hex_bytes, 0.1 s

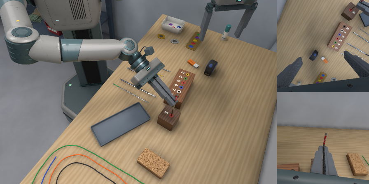R 135 663 426, 67 45 -59, -66 -1 -75, 4. L 306 513 623, 0 100 0, -99 0 -14, 128. Camera 816, 1 82 58, 100 -1 0

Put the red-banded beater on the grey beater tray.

85C8057CC800800800FFF800800800800800800000
